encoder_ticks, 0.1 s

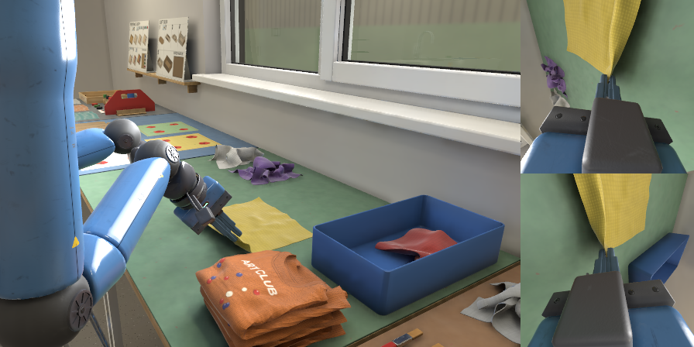R joints -48 -14 122 -29 -80 -44, 397 -23 833, 64 0 -77, 77 0 64, 3. L joints -7 -29 132 -5 -64 -83, 397 195 833, 64 0 -77, -77 1 -64, 3. Torso joints 638. Base. Camera 41 -688 1209, 51 80 -32, 84 -54 0
1504,1884,3442,1722,1135,1542,3,1967,1721,3554,1988,1319,1109,3,638,0,0,2048

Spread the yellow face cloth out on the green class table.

1478,1867,3435,1727,1126,1572,6,1962,1692,3549,1989,1327,1116,0,638,0,0,2048
